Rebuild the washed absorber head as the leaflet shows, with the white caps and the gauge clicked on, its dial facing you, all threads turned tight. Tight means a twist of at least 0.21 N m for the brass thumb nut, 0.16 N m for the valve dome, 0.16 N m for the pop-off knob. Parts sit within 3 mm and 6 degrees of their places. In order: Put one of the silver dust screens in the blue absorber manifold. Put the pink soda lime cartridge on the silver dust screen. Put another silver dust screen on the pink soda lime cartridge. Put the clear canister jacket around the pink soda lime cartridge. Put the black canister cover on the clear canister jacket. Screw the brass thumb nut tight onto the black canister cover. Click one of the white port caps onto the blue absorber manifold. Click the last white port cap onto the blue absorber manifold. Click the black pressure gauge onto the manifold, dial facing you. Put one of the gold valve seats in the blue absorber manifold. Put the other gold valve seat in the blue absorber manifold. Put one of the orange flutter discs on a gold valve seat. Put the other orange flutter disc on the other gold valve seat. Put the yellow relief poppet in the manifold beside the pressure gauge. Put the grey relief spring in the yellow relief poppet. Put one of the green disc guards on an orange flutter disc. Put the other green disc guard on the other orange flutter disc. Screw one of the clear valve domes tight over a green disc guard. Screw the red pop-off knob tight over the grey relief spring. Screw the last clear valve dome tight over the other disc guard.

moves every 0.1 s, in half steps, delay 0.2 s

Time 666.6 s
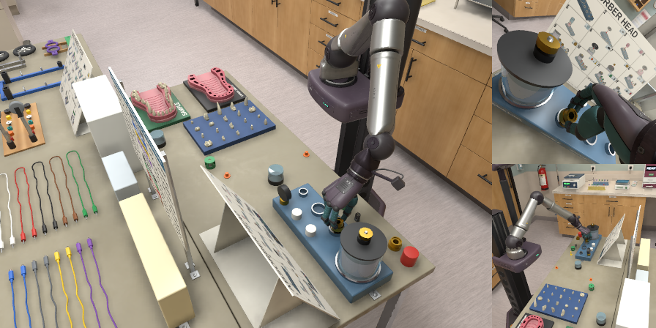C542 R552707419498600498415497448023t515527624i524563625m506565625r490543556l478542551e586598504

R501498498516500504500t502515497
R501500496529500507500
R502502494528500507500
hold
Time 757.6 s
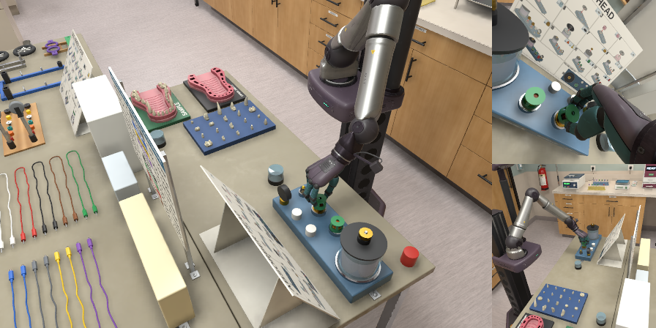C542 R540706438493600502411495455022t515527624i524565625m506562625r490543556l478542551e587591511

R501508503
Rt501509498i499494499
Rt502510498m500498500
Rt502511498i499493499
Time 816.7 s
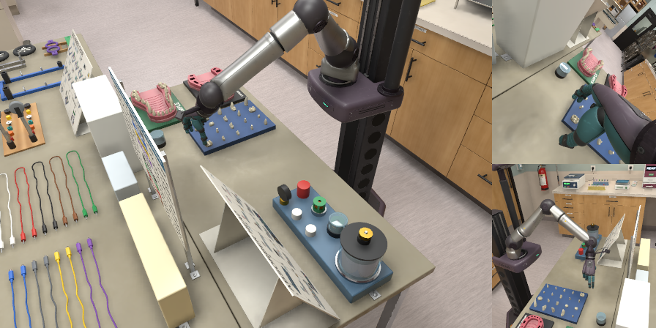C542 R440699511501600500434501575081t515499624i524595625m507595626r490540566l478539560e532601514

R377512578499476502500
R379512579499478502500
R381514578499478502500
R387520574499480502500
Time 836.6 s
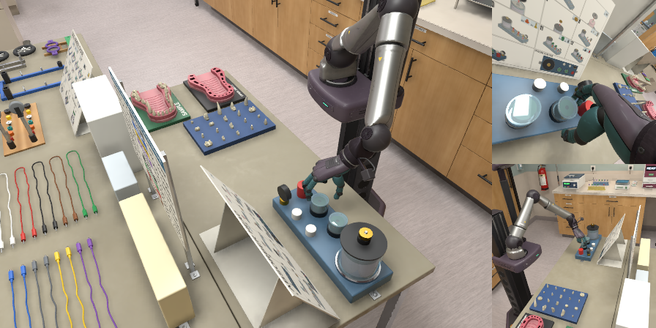C542 R545705445500600500400500506058t515510624i524584625m506582625r490540566l478539559e593595509

R443500482i500499500
R466500461i500501500
R496498440
R508498426
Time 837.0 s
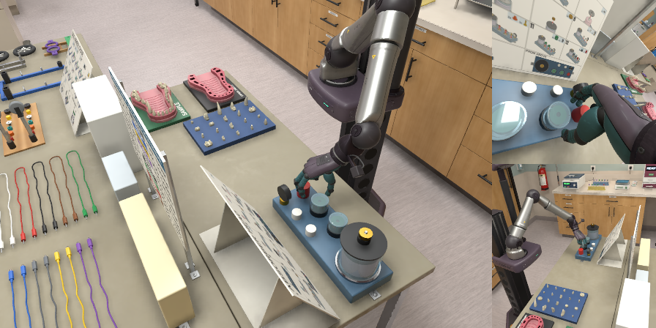C542 R537705443500600500400500507059t513508624i524582625m506583625r490540566l478539559e589596507

R495498419t507505501
R496498434t508508501
R522498461t506508500
R550498492t501503500
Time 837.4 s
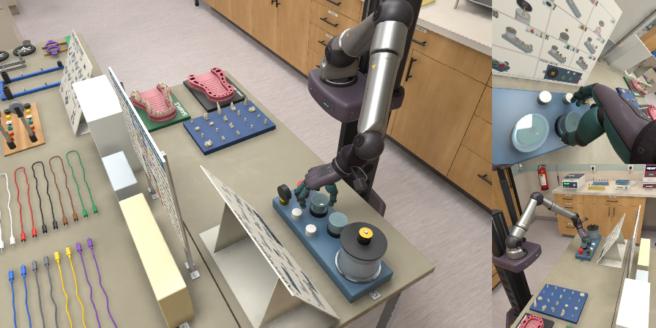C542 R537705431500600501400500507059t515509625i524583625m506583625r490540566l478539559e587602501

R561498515t498499500
R543498543
R518498569
R504500589
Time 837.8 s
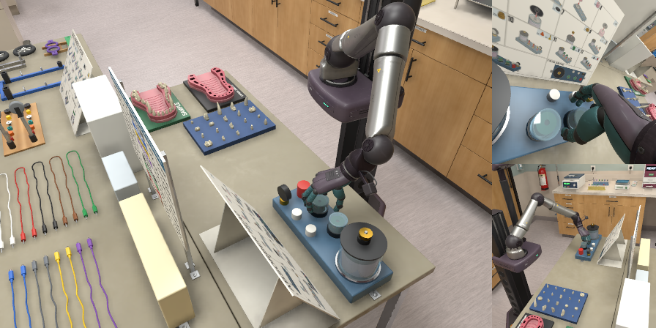C542 R545705432500600500400500506060t515511625i524583625m507589626r490540566l478539559e591602502

R505500592m499492499
R495500573m499492499
R469500540i499493501m500498500
R447500505
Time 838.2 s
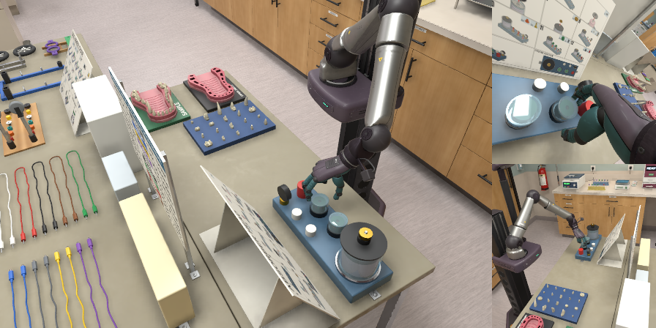C542 R545705444500600500400500506059t515510625i524586625m506582625r490540566l478539559e593595509

R443500482i500499500m500502500
R468500466i500501500
R510498457m500501500
R534498457i500501500
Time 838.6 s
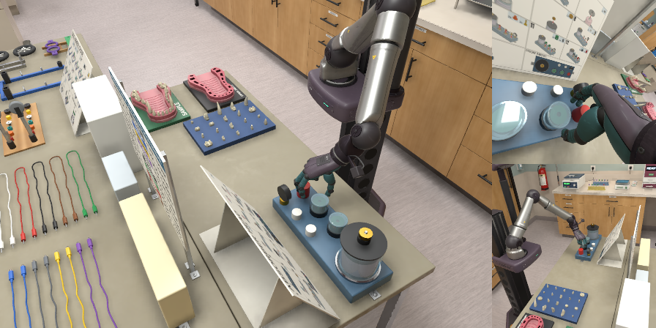C542 R537706443500600500400500507059t513509624i524582626m506583625r490540566l478539559e590596507

R532498467t506503500
Rt505503500
Rt501501500
hold
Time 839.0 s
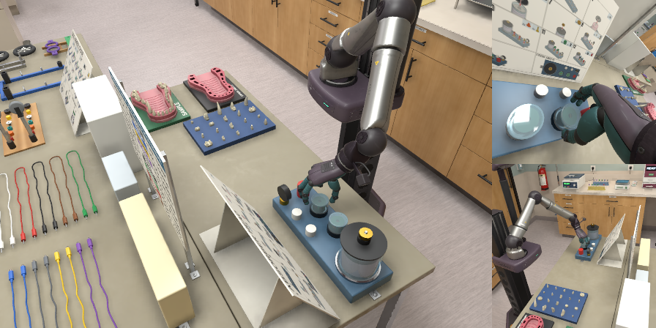C542 R541706438500600500400500507058t516511624i524583626m506584625r490540566l478539559e591598505

hold
Rt499505500i500495500m500495500
R499500502
Ri500495500m500495500
Rt500504500i500495500m500495500
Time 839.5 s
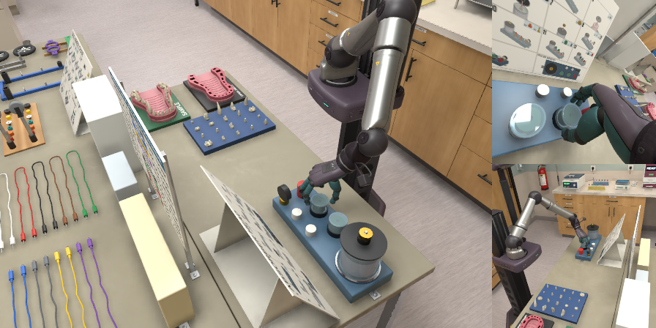C542 R541706438500600500400500507050t515515624i524579626m506579625r490540566l478539559e591599505

Rt500499500i500494500m500495500
R501500503500506500500t500503500i500498500m500499500
R501500503500534500500t501513499i499495499m500496499r500500498l501500499
R501500503500566500500t502522496i499491498m500492497r500500497l501500497
R501500503500590500500t502523495i499489498m500489497r500500497
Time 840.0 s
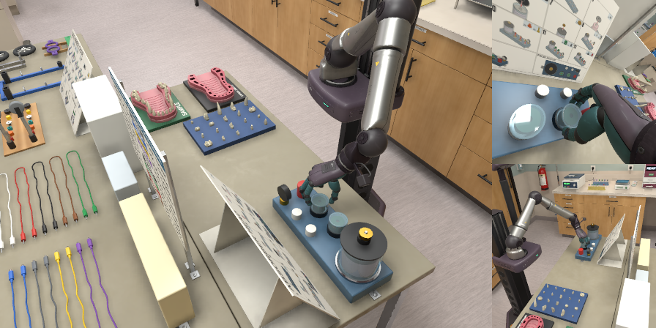C542 R541706438500600500400500508047t515515625i524576626m506577626r490540566l478539559e591599504

R501500503500602500500t504524495i498487498m500487497r500500497l500500497
R500498504500606500500r500500497
R500498504501606498500t507523495r500500497l500501498
R502498505501606498500t509523495r500500497l501501498
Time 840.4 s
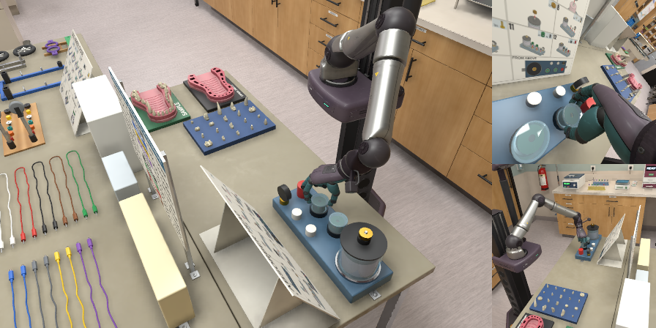C542 R541706437500600500415500553044t511517624i525575625m507577625r490540562l479540555e589609496

R504498506501602498500t513523495m498486496l500501498
R504498506501576498500t519523495r500501498l500501498
Rt521523495i496488497l500501498
Rt523522496i496486497m499489497
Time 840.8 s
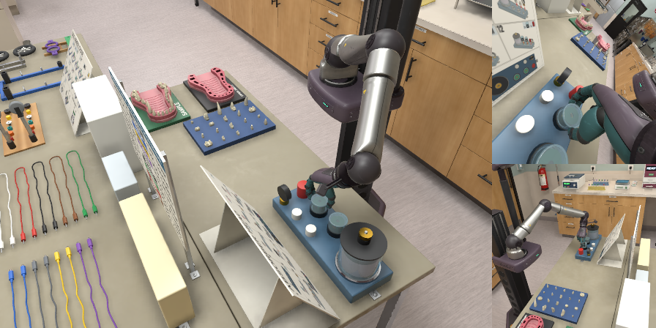C542 R541706438500600500457500590041t503519623i526575626m507576625r490540558l479541553e581619490

R496496499r499501499
hold
R494496498497504501500
Ri496484497r500502499
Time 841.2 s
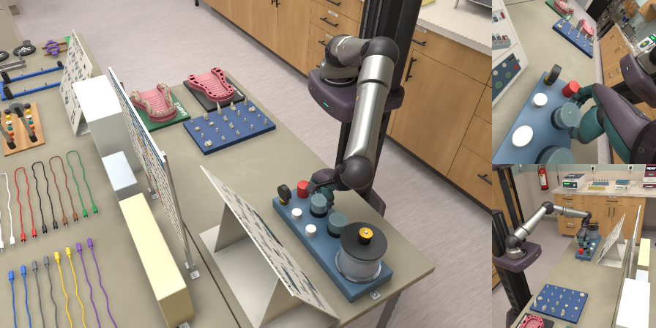C542 R542706438501600501467499595040t504520623i526576626m506574625r490542557l478542551e580620489

hold
Rt512511499i497492499m500495499r500500499
R494494500t501500500i500499500m500499500r500499500
Rt500498500i500502500m500502500
Rt501496500i500504500m500504500r500499501
R496484499t505489501i500510500m500510500r500499502l500499501
R497468501t510481501i499514500m500518500r500499504l501497503
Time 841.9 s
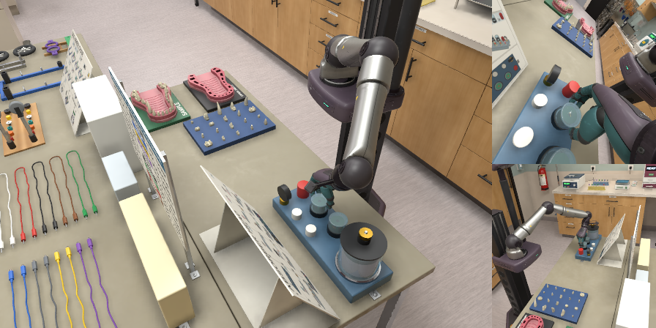C542 R542706438500600500469500595046t502517623i525578626m506577625r490542556l478542551e580620489

R503444510t510486501i499510499m500512500l500498505
R507422526t507494501m500504500r500499506
R511406547t503501501i499500500l500500502
R518398565t501502500r500500504l501500502
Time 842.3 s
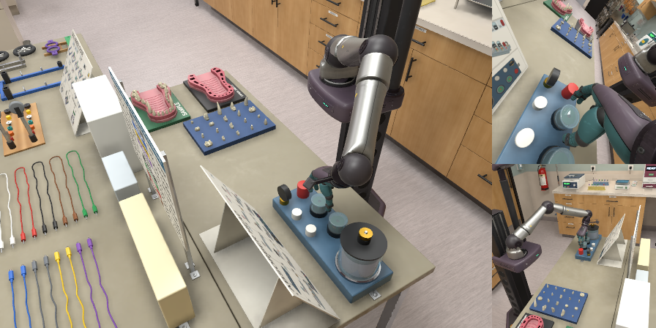C542 R542699439500600500469500595076t513501624i525591625m506592625r490540561l478539556e580615491

R519396576t501501500r500500502
R521398583l500500502
R520402585r500500501l500500502
R521408583
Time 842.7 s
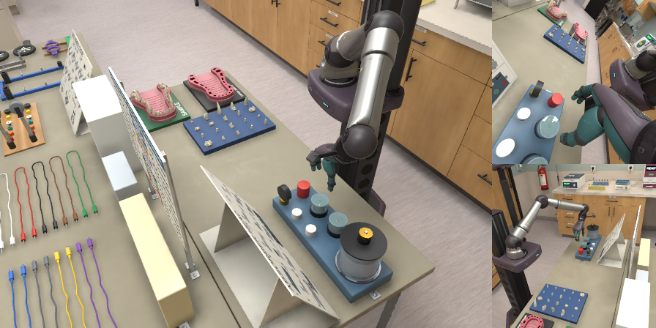C542 R544682449500600499469501595073t515503624i524591626m506591625r490540565l479539558e584600502

R519426572
R515450562
R511472543
hold
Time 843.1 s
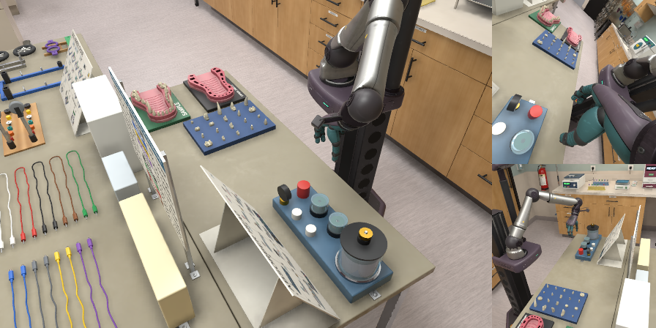C542 R547671460500600499469501595073t515503624i524591626m506591625r490540566l479539559e586588514

R504494512
hold
hold
hold
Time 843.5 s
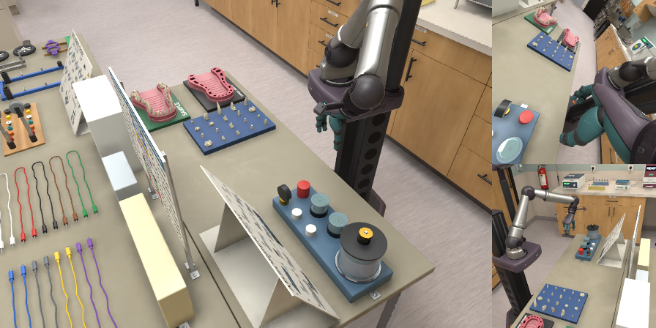C542 R548668464500600500469500595073t515503624i524591626m506591625r490540566l479539559e587586517

hold
hold
hold
hold
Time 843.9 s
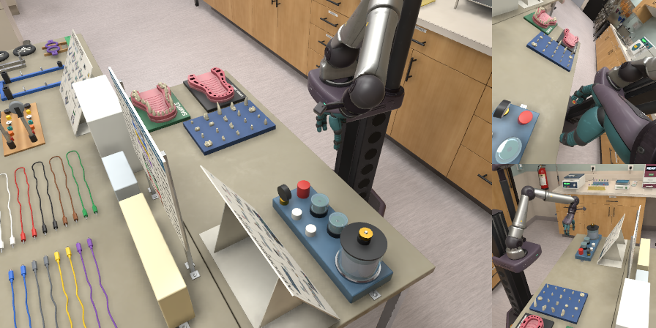C542 R548668464500600500469500595073t515503624i524591626m506591625r490540566l479539559e587586517

hold
hold
hold
hold
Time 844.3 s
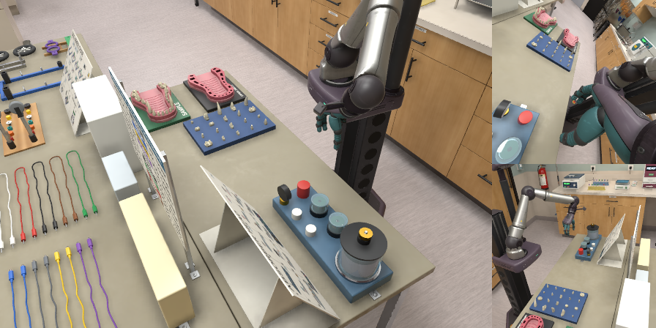C542 R548668464500600500469500595073t515503624i524591626m506591625r490540566l479539559e587586517

done
